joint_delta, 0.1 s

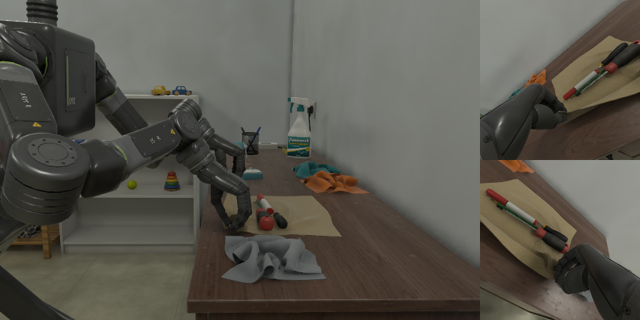R joints 46 46 -61 121 25 -82 65, 446 -171 823, 1 0 -100, 100 0 1, 0, tips 16 45 121, 21 61 125, 4 56 125, -13 55 121, -27 57 109. L joints 34 22 -48 120 4 -94 51, 460 79 854, 14 0 -99, -99 1 -14, 0, tips 15 -42 125, 22 -55 127, 3 -48 126, -13 -47 122, -27 -49 110. Torso joints 277. Base. Camera 429 -964 1108, 5 98 -18, 100 -4 1

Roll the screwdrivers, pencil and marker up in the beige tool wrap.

R510497506502509489497500t501510496i500492497m500496498r500500500l500499500 Lt501477491i498515494m501507496r500499500l500500500
